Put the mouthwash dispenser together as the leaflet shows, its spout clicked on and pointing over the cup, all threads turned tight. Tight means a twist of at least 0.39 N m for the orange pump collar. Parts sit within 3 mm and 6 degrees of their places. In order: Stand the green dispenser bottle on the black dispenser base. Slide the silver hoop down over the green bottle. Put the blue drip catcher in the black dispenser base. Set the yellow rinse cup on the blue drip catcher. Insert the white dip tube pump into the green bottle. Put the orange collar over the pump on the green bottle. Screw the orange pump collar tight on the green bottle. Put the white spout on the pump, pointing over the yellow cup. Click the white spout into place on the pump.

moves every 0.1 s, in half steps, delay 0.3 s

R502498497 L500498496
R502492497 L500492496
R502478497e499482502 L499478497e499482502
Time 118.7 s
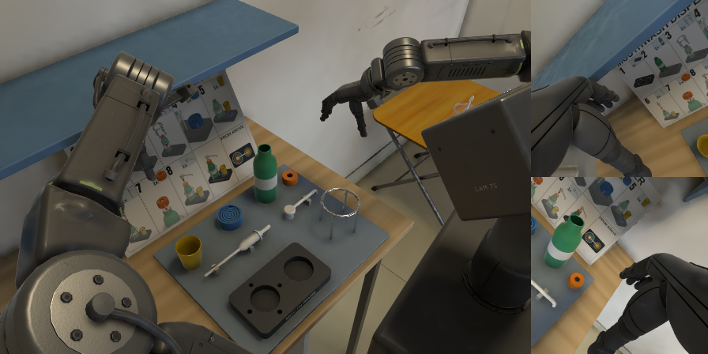C545 R539646437500600500421500562081t513490603i518589604m503590605r489590602l476588586e633598414 L444613374500600500578500438081t513510603i518411604m503410605r489410602l476412586e466572283

R501460498e499462502 L499462497e499464502
R501448498e499448502 L502448497e499450502
R500448496e499448502 L502448497e499448502
R500458496e499456502 L500458496e499456502
R500474496 L499476497
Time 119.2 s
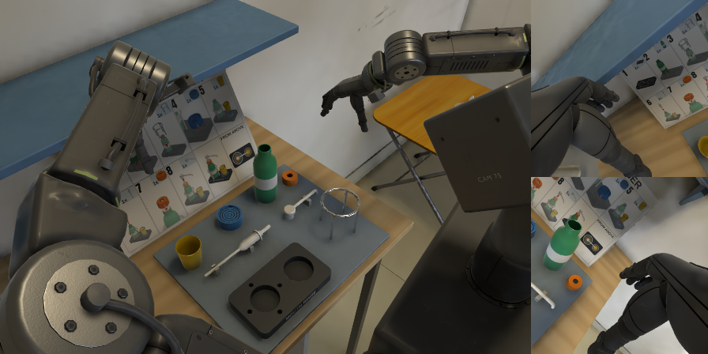C545 R539640438500600500421500562081t513490603i518589604m503590605r489590602l476588586e633593414 L444608374500600500578500438081t513510603i518411604m503410605r489410602l476412586e466566283

R501490498
hold
hold
hold
hold
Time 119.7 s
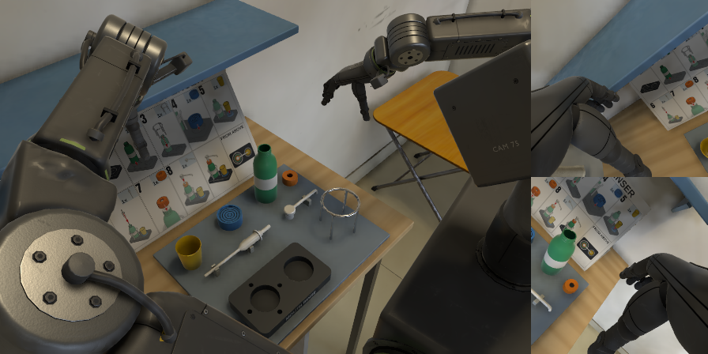C545 R539635437500600500421500562081t513490603i518589604m503590605r489590602l476588586e633587414 L444602374500600500578500438081t513510603i518411604m503410605r489410602l476412586e466561283

B498496500
B494485500
B488471501
B483461501
B482459501
B485465501
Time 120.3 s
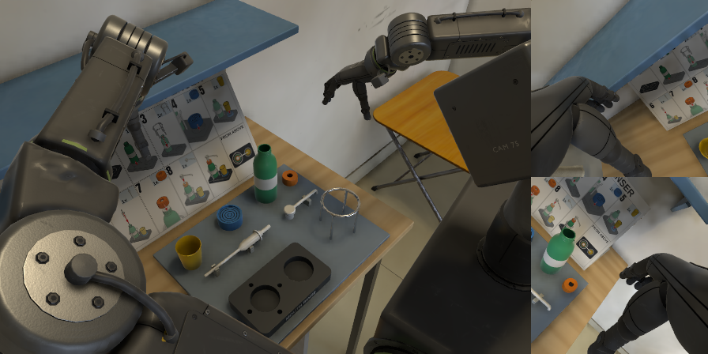C545 R542634439501600500421500562081t513490603i518589604m503590605r489590602l476588586e639587417 L446603375501600500579500438081t513510603i518411604m503410605r489410602l476412586e472561286

B491478501
hold
hold
hold
hold
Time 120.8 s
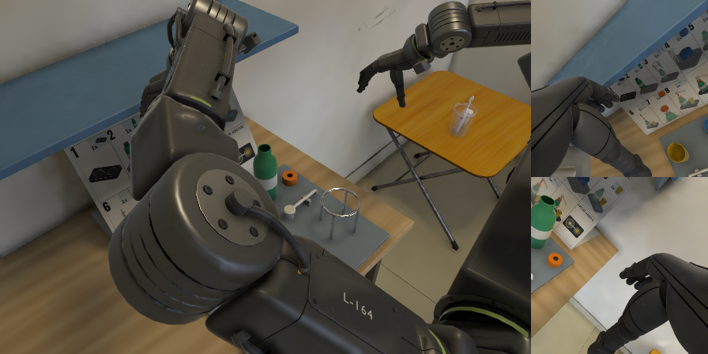C545 R561635449499600499421500562081t513490603i518589604m503590605r489590602l476588586e652587426 L466602386499600499579500438081t513510603i518411604m503410605r489410602l476412586e486561293

hold
hold
hold
hold
hold
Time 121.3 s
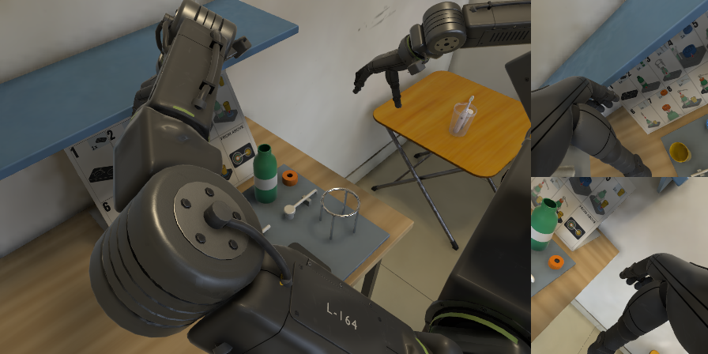C545 R559635448500600500421500562081t513490603i518589604m503590605r489590602l476588586e652587425 L464602384500600500579500438081t513510603i518411604m503410605r489410602l476412586e486561293

hold
hold
hold
hold
Li501500500r500513501l500504502
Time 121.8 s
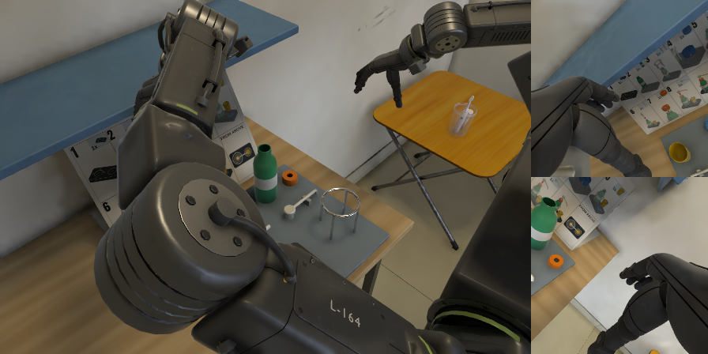C545 R558635448500600500421500562081t513490603i518589604m503590605r489590602l476588586e652587425 L464602384500600500579500438081t513510603i518411604m503410605r489410602l476412586e486561293

Li502500500m501500500r500537494l502524506
Lm502500500r502552471l505549493
Lr502539456l506549469
Lr502517465l504526462
Ll501505473
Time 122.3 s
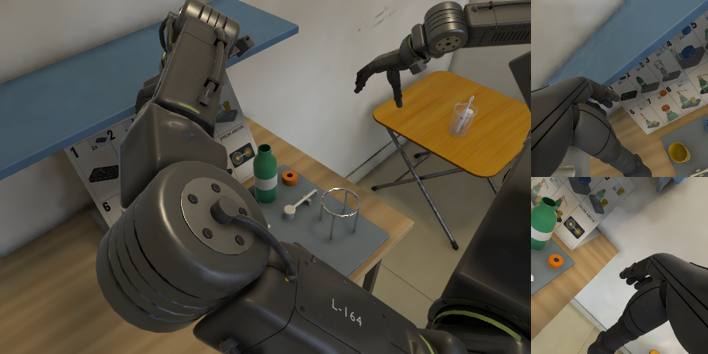C545 R559635448500600500421500562081t513490603i518589604m503590605r489590602l476588586e652587425 L464602384500600500579500438081t513510603i519411604m504410605r489438600l477429591e486561293

Lr500500497
L501500498t500499500i500504501m500502500r500500496l500500496
L512516515500510500500t500493501i500510501m500507500
L525538535500522500500t500488501i500514501m500512500
L541560558500534500500t500485501i500512500m500512500
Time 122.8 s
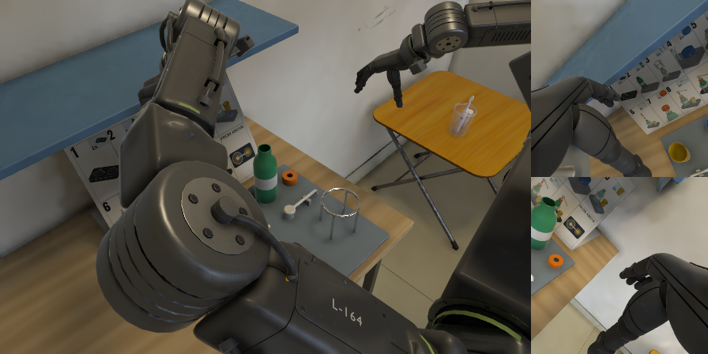C545 R559635448500600500421500562081t513490603i518589604m503590605r489590602l476588586e652587425 L464602384500600500579500438081t513511603i520411604m505411605r491467559l482467552e486561293

L549574572500540500500t500489500i500504500m500511500
L553580580501544498500t500495500i500503500m500505500e490540563
L557582582503546499500t500496500i500501500m500501500e493544567
L558584583503548499500t500487499i500507499m500504499r500499499l500500499e495550571
L559584581503548499500t500499500i501500500m500501500r500499500l501500500
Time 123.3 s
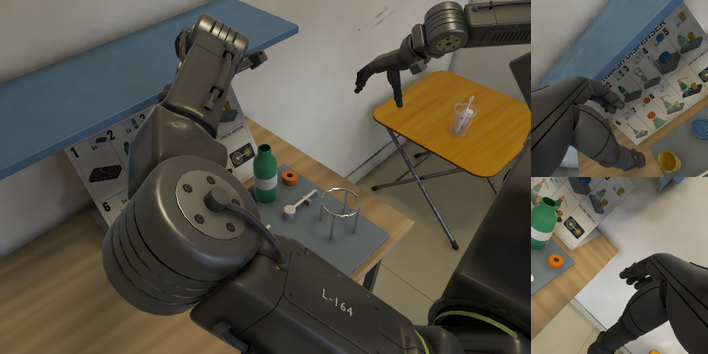C545 R559635448500600500421500562081t513490603i518589604m503590605r489590602l476588586e652587425 L471613395500600499565499424055t513494605i520426606m505426605r492467556l482467550e483567303

L557584582503548499500i500499500m500501500
L557584582503548499500i500498500
L557584582503548499500t500503500
L557584582502546501500r500501500e522582583
L553578577502544501500e530582579
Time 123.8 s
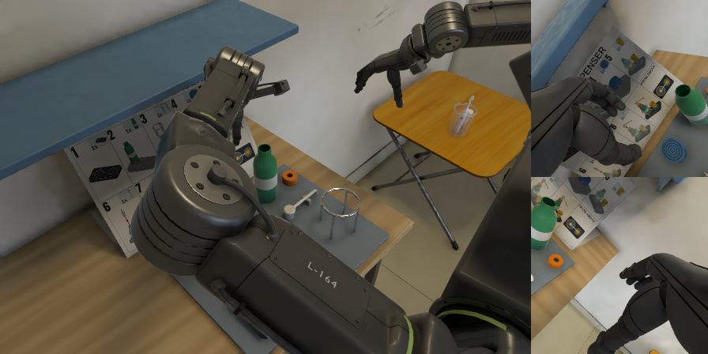C545 R559635448500600500421500562081t513490603i518589604m503590605r489590602l476588586e652587425 L483631414500600499534499406049t513491605i520429605m505429605r492466555l482467550e483580319

L548568569503540499500e534578572
L535548546503528499500
hold
hold
hold
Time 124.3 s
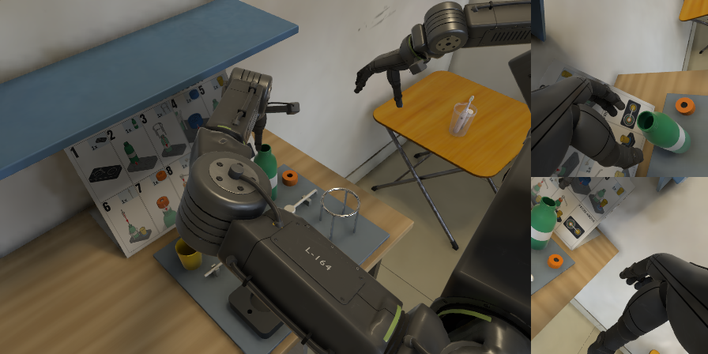C545 R559635448500600500421500562081t513490603i518589604m503590605r489590602l476588586e652587425 L494649431500600499501499400051t513492605i520429605m505429605r492467556l483467550e489596335

hold
hold
hold
hold
hold
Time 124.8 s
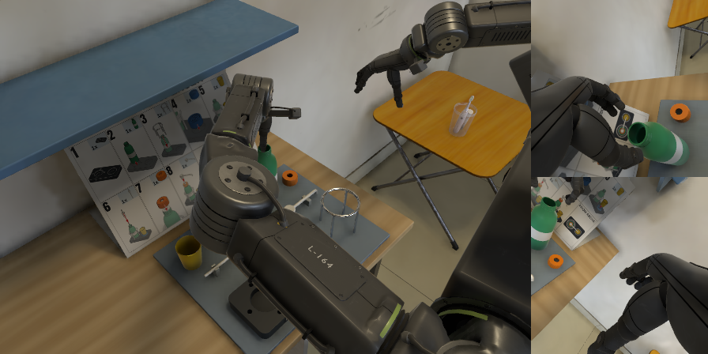C545 R559635448500600500421500562081t513490603i518589604m503590605r489590602l476588586e652587425 L496651433500600500498500400051t513492605i520429605m505429605r492467556l483467550e489597336

L500496496
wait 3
L500516496
L499536497t500497500i500503500m500503500
L499550497t500495500i500505500m500505500
L501548498t500499500i500501500m500502500
L501532498t500495500i500503500m500502500l500500499
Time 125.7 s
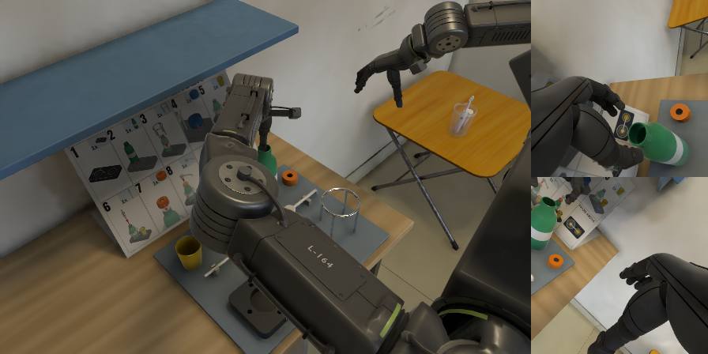C545 R559635448500600500421500562081t513490603i518589604m503590605r489590602l476588586e652587425 L496652433500600500498500400051t513492604i520429605m505429605r492467556l483467550e489598336

L501514498t500498500i500502500m500502500l499500500
Lt500495500i500503500m500503500l500500499
Lt500490499i500506500m500506499r500500498l500500498
Lt500496500i500504500m500504500r500499500l501500500
Lt500496500i500505500m500504500l500500501
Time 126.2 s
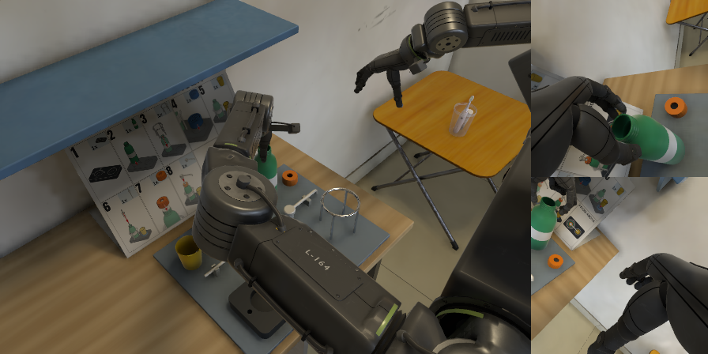C545 R559635448500600500421500562081t513490603i518589604m503590605r489590602l476588586e652587425 L495660433500600500498500400041t513487605i520434605m505433605r492467555l482467550e489602336

Lt500497500i500505500m500504500r500500501
Lm500504500
Lt500499500i500505500m500504500
Lt500501500i500499500m500504500
Li500499500m500504500
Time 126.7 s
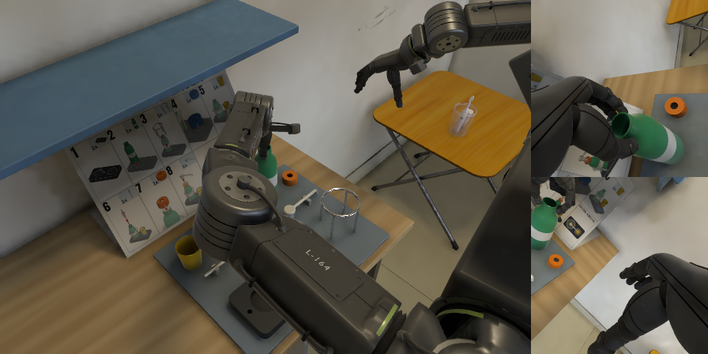C545 R559635448500600500421500562081t513490603i518589604m503590605r489590602l476588586e652587425 L495660433500600500498500400027t513480604i520441605m505440605r492466555l482467550e489602336

Lt500495499i500503499m500501500
Lt501487498i499507499m500502499r500500498l501499498
hold
Lt501488497i499506499m500504498r500500497l501500498
Lt501488497i499508498m500506498l500500498
Lt501487497i499509498m500507498r500500498l500500498
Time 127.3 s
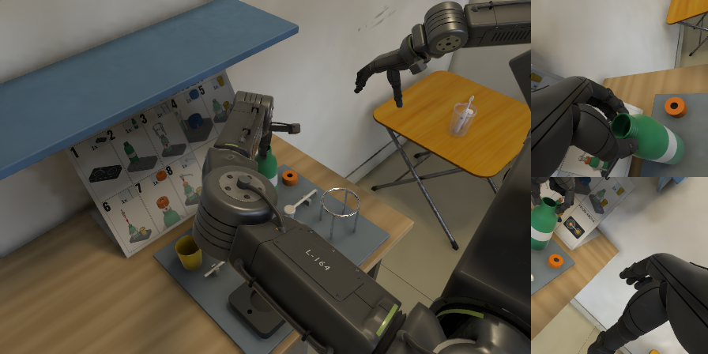C545 R559635448500600500421500562081t513490603i518589604m503590605r489590602l476588586e652587425 L495660433500600500498500400024t513479604i520442605m505443605r492466554l482467549e489602336

Lr500500498l500500498
Lt501486496i499509498r500500498l500500498
L500496496t501485496r500500498
L500476493i499509498r500500498l500499498
L500454486t501484496r500499498
L500444460503500499500
L502446427504500500500i499510497m500507497r500499499l500499499e460442436
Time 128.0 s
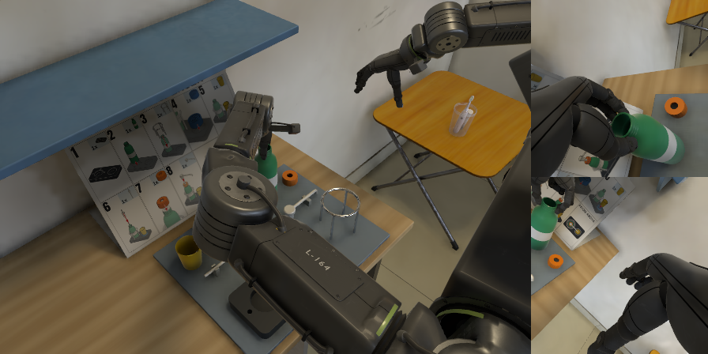C545 R559635448500600500421500562081t513490603i518589604m503590605r489590602l476588586e652587425 L495659433500600500498500400023t513479604i520443606m505444605r492467550l482467545e489602336

L500454397504500500500t502482495i498511497m500508497e449438410
L500460379506500499500r500499499e450438394
L501468370506500499500e452448383
L501474365506500499500e459458379
L502482363506502499500e465472377
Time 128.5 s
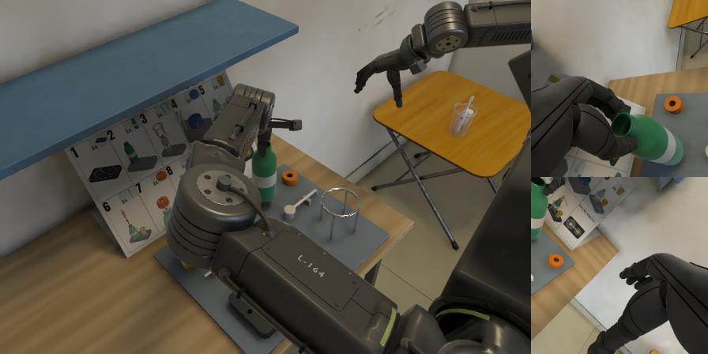C545 R559635448500600500421500562081t513490603i518589604m503590605r489590602l476588586e652587425 L495649421499600503498503400023t512479605i520443606m505444605r492465548l482465543e480590321

L502490363506502499500e471482372
L502496363506502499500
L501500362504500498500
L502504363504500498500
L501504365506500499500
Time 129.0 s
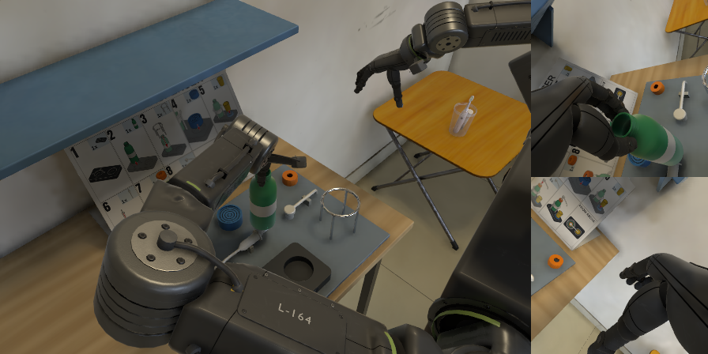C545 R559635448500600500421500562081t513490603i518589604m503590605r489590602l476588586e652587425 L495644393499600509497509400023t512479605i520443606m505444605r492465547l482465543e473583293

L503506366506500499500t503481494r499499499
L500506374506500499500e523536360
L502518404
L502526437
L502524471
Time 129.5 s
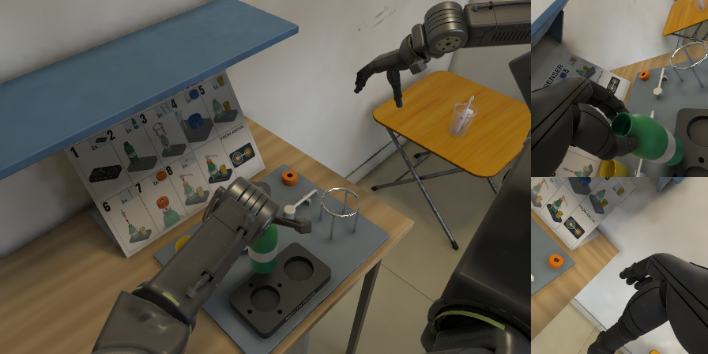C545 R559635448500600500421500562081t513490603i518589604m503590605r489590602l476588586e652587425 L495645364500599514498514401023t512479604i520443606m505444605r491464547l482465543e473590261

hold
hold
L502500497
hold
L502502497
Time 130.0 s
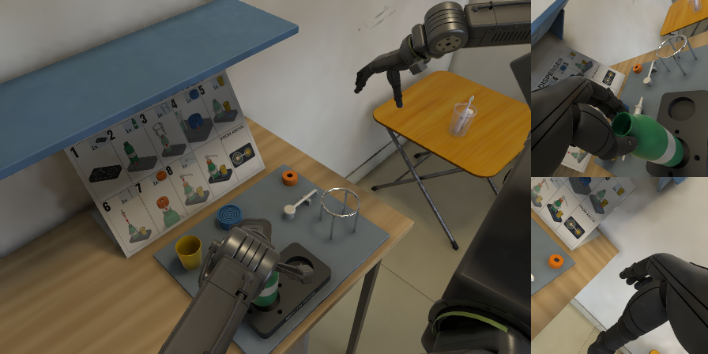C545 R558635448500600500421500562081t513490603i518589604m503590605r489590602l476588586e652587425 L495649354501599515498515401022t513479604i520443606m505444605r491464547l482465543e475594253

L499514497502500497500
L498530499503502495500
L498536503499500494500
L500534512492500497500
L502526523481500500500
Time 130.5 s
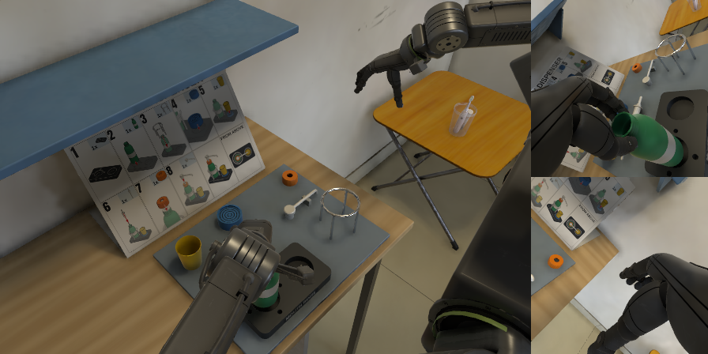C545 R559635448500600500421500562081t513490603i518589604m503590605r489590602l476588586e652587425 L496651353502599515498515401022t513479604i520443606m505444605r491464547l482465543e475595253

L501518532477500502500
L503510525482500502500
L501504513490500501500
hold
L500498496
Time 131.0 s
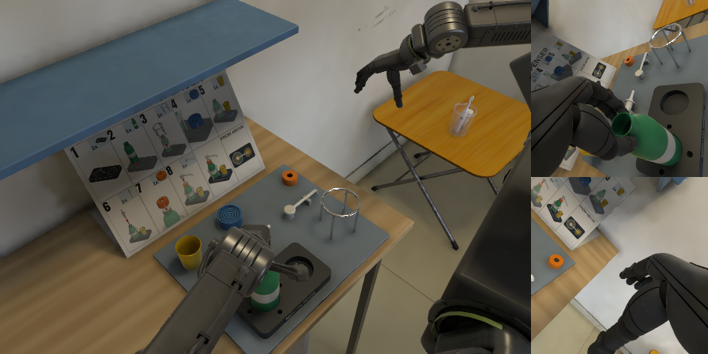C545 R559635448500600500421500562081t513490603i518589604m503590605r489590602l476588586e652587425 L495657357503600505498505400022t513479604i520443606m505444605r491464547l482465543e471593264

hold
R500502496499500502500t500501500r500499500 Lt502487496i499509497m500505498
R493518486490498508500i500499500m500499500 Lt501495499i500503499m500502499
R484538473481494519500 Lt500501500i500499500m500499500
R478554464472492525500 Li500498500
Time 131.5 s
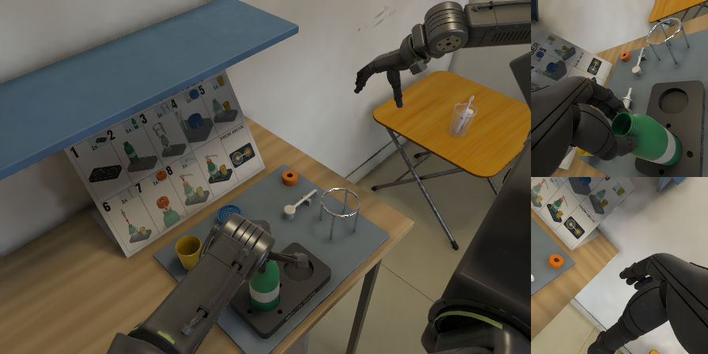C545 R559635448500600500421500562081t513490603i518589604m503590605r489590602l476588586e652587425 L495657358503600502498502400023t513479604i520443606m505444605r491464547l482465543e471592266

R475560458469492530500 Lt500501500i500498500m500498500
R474562455468492532500 Lt500502500i500498500m500498500
R474558455468494532500 L501496498t500505500i499495500m500494500r500501501l500500501
R476556456468496532500 L501474498t500509500i499491500m500490500l500500502
R478548460469500530500 L501454498m500492500r500501505l501502504
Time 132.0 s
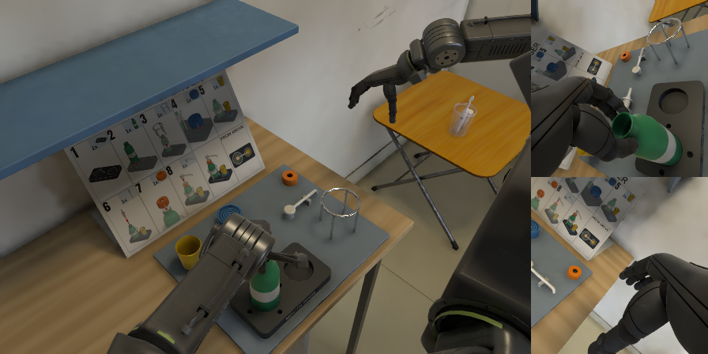C545 R554644442485597483419498558081t513491603i518588604m503589605r489589602l476588586e654595426 L495657358503600502498502400027t513481605i520440606m505442605r491464547l482465543e471592266

R487532472479502522500e494502506 L502458497i500496500r500501504l501503504e510476492
R494516484e488478504 L502476497l501501504
R500504493e482458502 Lr500501503l500500503
Re476444501
Re471438500 Lr500500502
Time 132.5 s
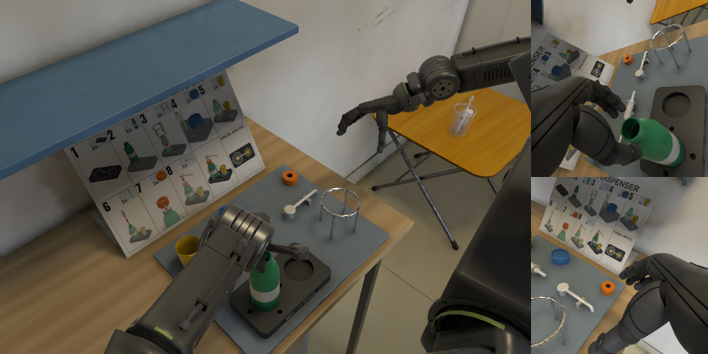C545 R549655433466586463419493558081t513491603i518588604m503589605r489589602l476588586e653596427 L495651358503600502498502400045t513490605i520432606m505432605r491466551l482467547e473589264

R497506491494500506500e472456503 L495492497500498500500t500505500i500495500m500495500r500500502
R491520477485500516500 L482480495500492500500t500510500i500490500m500489500
R488532466477504525500 L460476491500482500500t500514500i500485500m500485500
R487538461470506531500e497550519 L437488488499470502500t500511500
R488538459469510533500e493550519 L417502485499462502500
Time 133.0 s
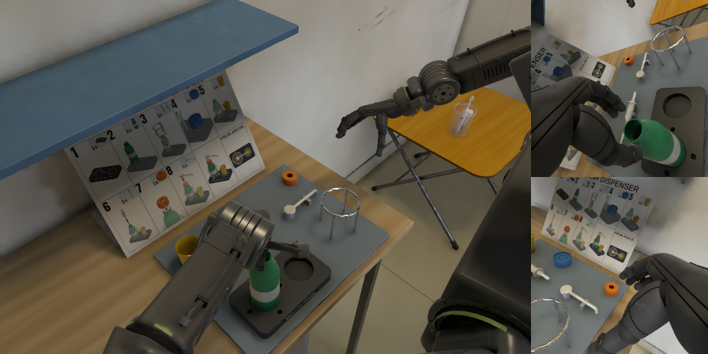C545 R548656432464585460419493558081t513491603i518588604m503589605r489589602l476588586e648587428 L495650358503600502498502400051t513493605i520429606m505429605r491467555l482467550e473588264

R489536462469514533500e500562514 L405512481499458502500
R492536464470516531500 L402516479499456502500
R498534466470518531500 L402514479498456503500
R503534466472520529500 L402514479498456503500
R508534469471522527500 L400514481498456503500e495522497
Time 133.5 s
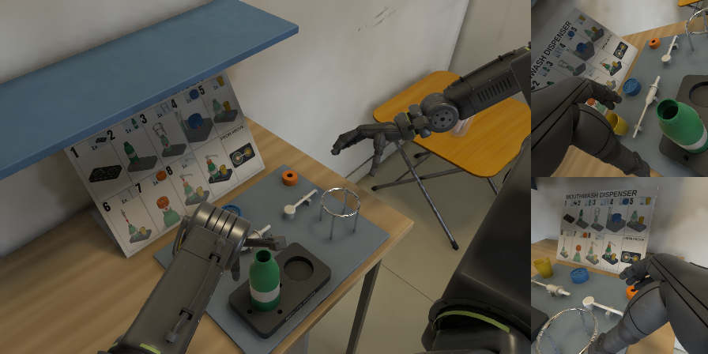C545 R544663424444564447425488565081t513491603i518588604m503589605r489589602l476588586e649600431 L479650355502600502523502403078t513506605i520415606m505416605r491467555l482467550e474590258

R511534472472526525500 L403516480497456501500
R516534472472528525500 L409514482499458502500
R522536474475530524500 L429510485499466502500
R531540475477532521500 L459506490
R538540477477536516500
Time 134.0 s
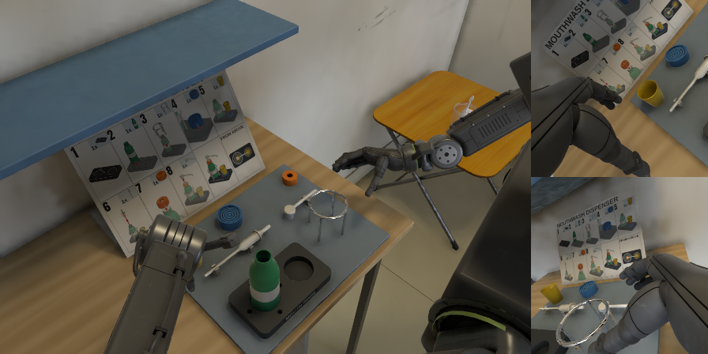C545 R545670417424538447440489579081t513491603i518588604m503589605r489589602l476588586e653617429 L457653351501600501553500415078t513506605i520415606m505416605r491467555l482467550e473594257

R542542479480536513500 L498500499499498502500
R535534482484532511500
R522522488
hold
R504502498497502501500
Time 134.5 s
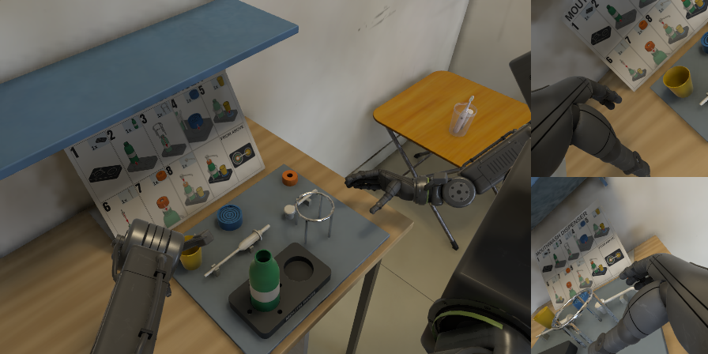C545 R551678413408518464463497593081t513491603i518588604m503589605r489589602l476588586e657630423 L450654350500600500563500422078t513506605i520415606m505416605r491467555l482467550e473595258

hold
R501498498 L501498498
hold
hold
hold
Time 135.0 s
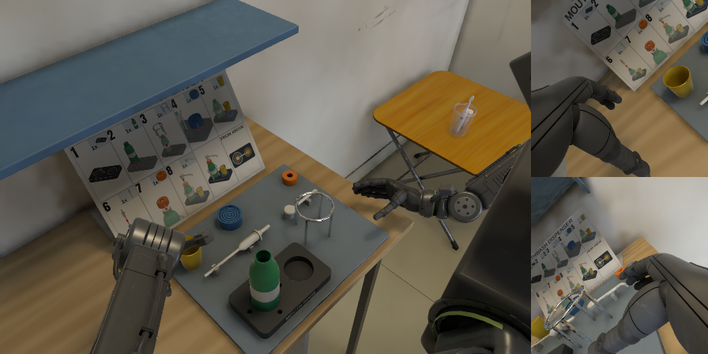C545 R553680412406515469469500595081t513491603i518588604m503589605r489589602l476588586e657632422 L450654350500600500563500422078t513506605i520415606m505416605r491467555l482467550e473594258

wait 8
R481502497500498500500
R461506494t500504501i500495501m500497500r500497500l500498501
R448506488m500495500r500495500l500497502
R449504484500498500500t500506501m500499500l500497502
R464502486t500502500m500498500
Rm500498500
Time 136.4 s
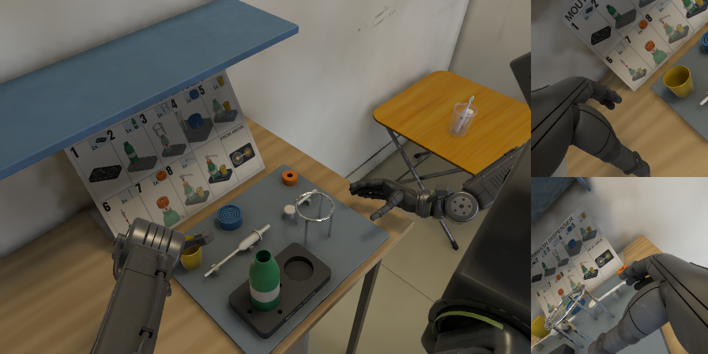C545 R549681412406515469468500595081t513492604i518585605m503587605r490587602l476587587e657638419 L450654350500600500563500422078t513506605i520415606m505416605r491467555l482467550e473594258

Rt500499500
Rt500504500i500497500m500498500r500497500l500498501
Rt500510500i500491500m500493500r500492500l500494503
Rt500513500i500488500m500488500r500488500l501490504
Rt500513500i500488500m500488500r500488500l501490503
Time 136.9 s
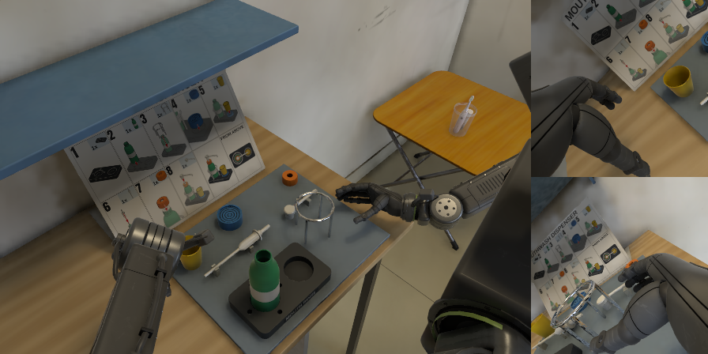C545 R543681410406515468468500595075t513495604i518583605m503584605r490584602l476584588e655644417 L450654350500600500563500422078t513506605i520415606m505416605r491467555l482467550e473594258

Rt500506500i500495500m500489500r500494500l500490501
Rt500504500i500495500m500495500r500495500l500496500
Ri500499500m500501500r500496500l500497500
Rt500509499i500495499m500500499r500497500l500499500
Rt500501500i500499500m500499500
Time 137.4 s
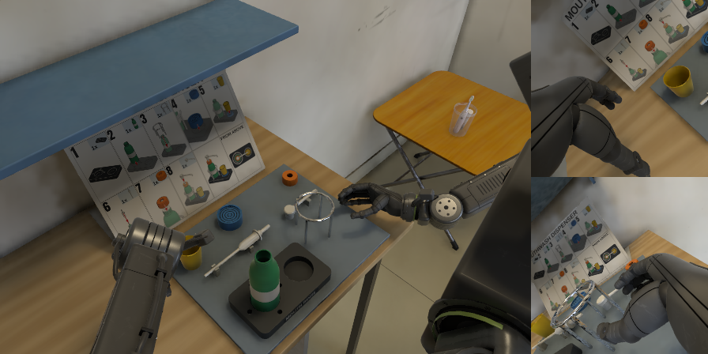C545 R543681410407515468468500595045t513511604i518569605m503568605r490570602l477569592e655644417 L450654350500600500563500422078t513506605i520415606m505416605r491467555l482467550e473594258

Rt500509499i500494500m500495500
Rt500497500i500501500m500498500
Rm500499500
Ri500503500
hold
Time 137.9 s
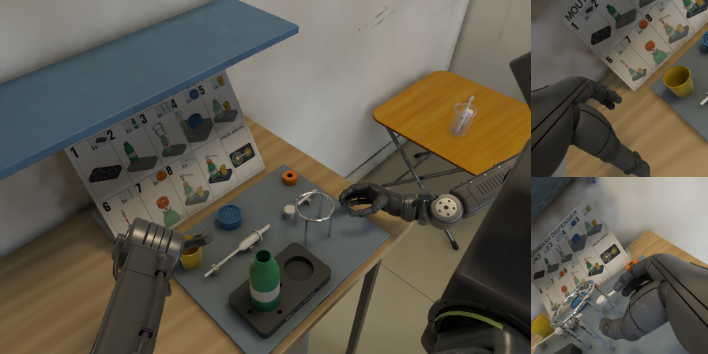C545 R543681410407515468468500595034t513518604i518563605m503566605r490567602l477568592e655644417 L450654350500600500563500422078t513506605i520415606m505416605r491467555l482467550e473594258

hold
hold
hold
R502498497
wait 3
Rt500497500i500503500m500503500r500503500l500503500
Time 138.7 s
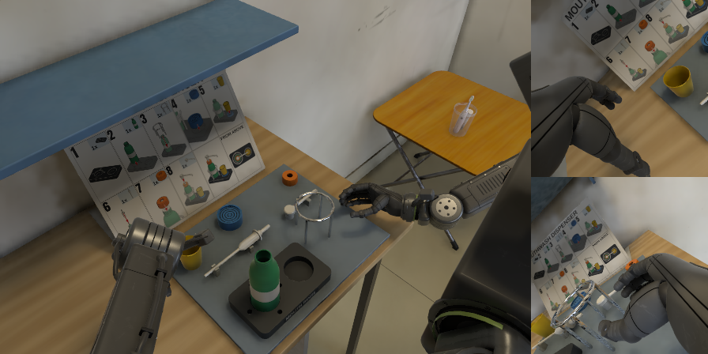C545 R543681410407515468468500595040t513513604i518566605m503566605r490567602l477568592e655644417 L450654350500600500563500422078t513506605i520415606m505416605r491467555l482467550e473594258

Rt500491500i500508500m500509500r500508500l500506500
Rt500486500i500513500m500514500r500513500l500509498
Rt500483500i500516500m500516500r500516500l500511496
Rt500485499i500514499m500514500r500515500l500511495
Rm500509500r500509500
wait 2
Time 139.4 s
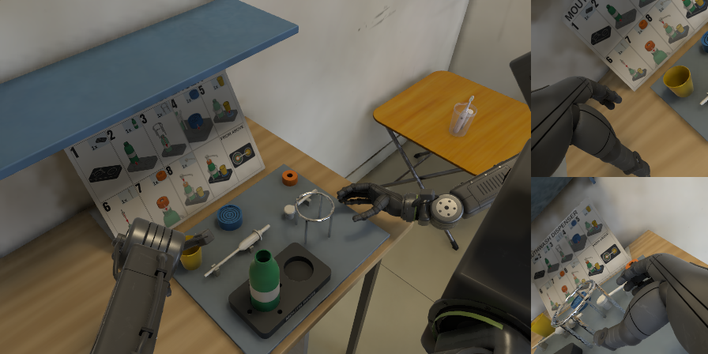C545 R543681410407515468468500595074t513496604i518583605m503582605r490583603l477580589e655644417 L450654350500600500563500422078t513506605i520415606m505416605r491467555l482467550e473594258

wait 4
R504498500
R520496506
R536494511
R548492514
R548492514
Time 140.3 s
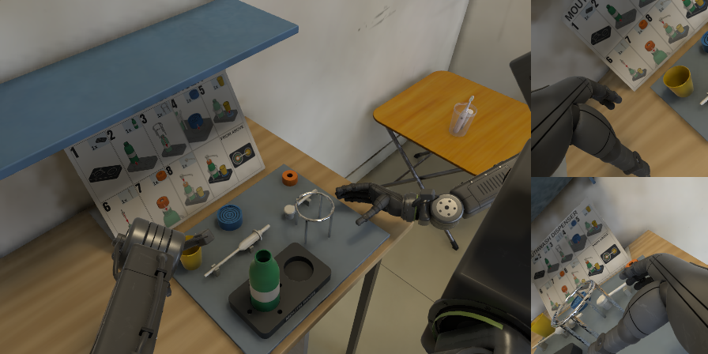C545 R544681410407515468468500595081t513490603i518588604m503589605r489589603l477585587e656643418 L450654350500600500563500422078t513506605i520415606m505416605r491467555l482467550e473594258

R532492509
R517496504
R504498500
hold
hold
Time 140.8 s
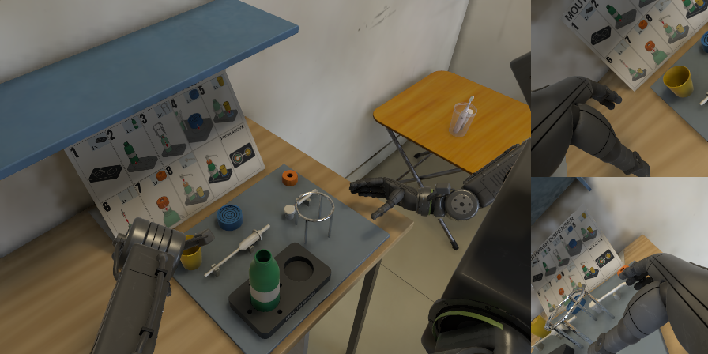C545 R552680413407515468467500595081t513490603i518588604m503589605r489589603l477585587e657632422 L450654350500600500563500422078t513506605i520415606m505416605r491467555l482467550e473594258

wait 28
R477500492
R451502487502502501500
R431502482502504501500
R431502482
R450500485
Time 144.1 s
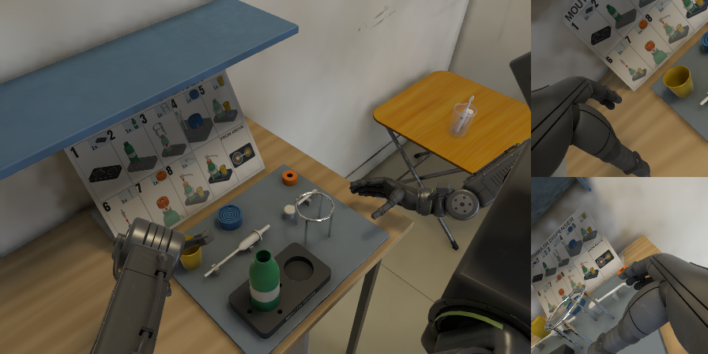C545 R550680412406515468468500595081t513490603i518588604m503589605r489589603l477585587e657637420 L450654350500600500563500422078t513506605i520415606m505416605r491467555l482467550e473594258

hold
hold
hold
hold
hold
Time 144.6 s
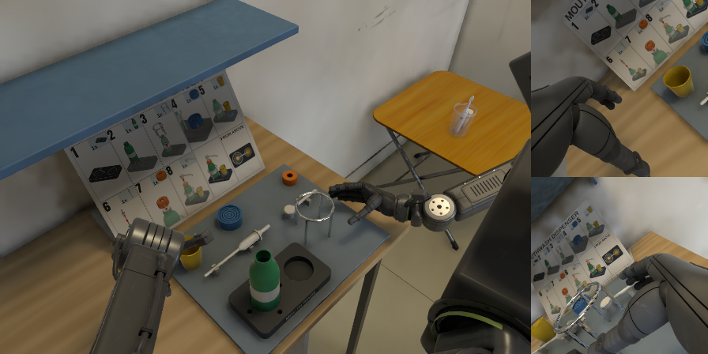C545 R538680410406515470469500595081t513490603i518588604m503589605r489589603l477585587e654648416 L450654350500600500563500422078t513506605i520415606m505416605r491467555l482467550e473594258

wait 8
R483500494
R463502488t500505501i500495501m500498500r500498500l500498501
R449504484498500499500m500495500r500496500
R449504484t500504501i500497501m500499500r500496500
R464502489m500497500l500500501
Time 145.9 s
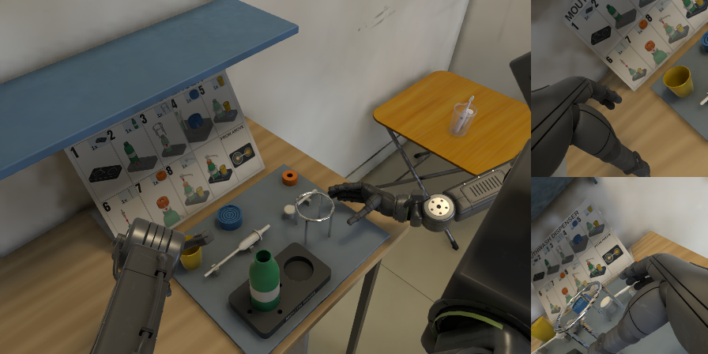C545 R537680409406515470469499595081t513490603i518588604m503589605r489589603l477585587e652651415 L450654350500600500563500422078t513506605i520415606m505416605r491467555l482467550e473594258

R483500494r500499500
hold
Rt500503500i500498500m500498500r500498500l500501499
Rt500509500i500493500m500493500r500493500l500497501
Rt500512500i500490500m500488500r500489500l500494503
